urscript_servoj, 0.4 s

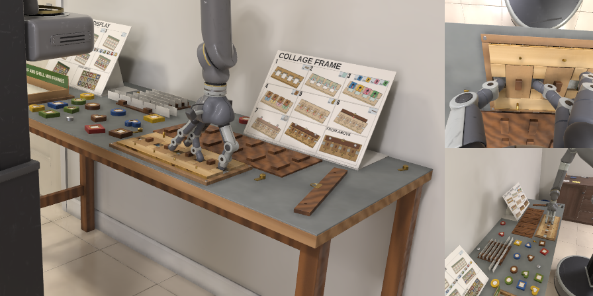R joints 41 56 8 116 -42 12 -81, 425 -243 33, 0 0 -100, 19 98 0, 58, tips 0 -42 176, 30 119 162, 0 39 178, -30 119 162. Torso joints 923. Base. Camera -802 -980 539, 82 47 -32, 51 -86 6
servoj([0.7190, 0.9838, 0.1394, 2.0198, -0.7300, 0.2131, -1.4098])
rq_move(158)
set_thumb([0.000, -0.042, 0.176])
set_index([0.030, 0.119, 0.162])
set_middle([0.000, 0.039, 0.178])
set_ring([-0.030, 0.119, 0.162])
set_torso([0.923])
set_base([0.000, 0.000, 0.0000])

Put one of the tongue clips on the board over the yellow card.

servoj([0.7287, 0.9581, 0.1499, 2.0368, -0.7309, 0.2261, -1.4171])
rq_move(157)
set_index([0.030, 0.124, 0.157])
set_middle([0.000, 0.040, 0.178])
set_ring([-0.030, 0.125, 0.157])
